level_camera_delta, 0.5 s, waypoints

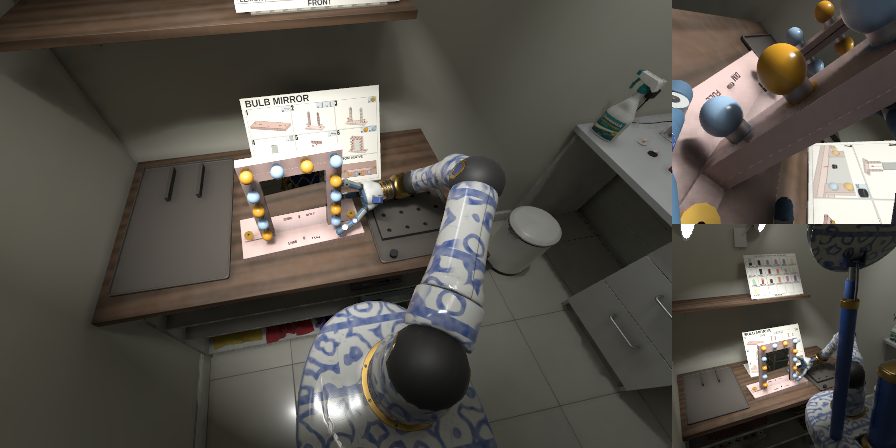R -9 673 537, -96 12 -25, -27 -36 89, 138, tips 0 -82 147, 65 38 147, -64 37 147. Base. Head -10 55. Camera 756, 0 82 57, 100 0 0

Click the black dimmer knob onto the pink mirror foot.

R539489503504497500499t500502500i499499500m500500500 E500500
